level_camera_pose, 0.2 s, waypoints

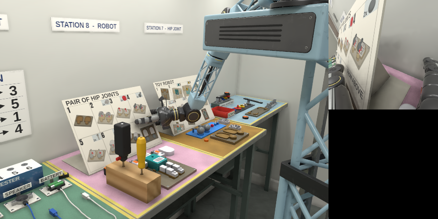R -131 411 1265, -98 14 -12, -8 26 96, 152, tips 0 -112 163, 30 110 169, 0 126 155, -30 125 157. Camera 510, 0 27 96, 100 -1 0
R467603566402514488492526596152t500500500i500500500m500500500r500500500

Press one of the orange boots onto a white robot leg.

R469603566401514490494527596152r500505495
